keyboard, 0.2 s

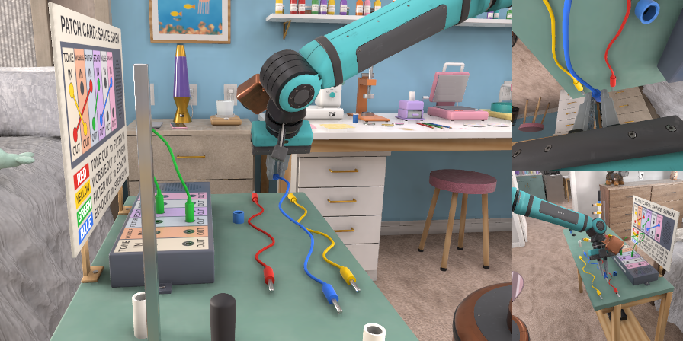R 43 221 888, -7 84 53, -99 1 -13, 12. Camera 300, 0 24 97, 100 -1 0

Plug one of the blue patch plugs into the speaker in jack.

> a9 r21 w11 k12 e2 l1 x12
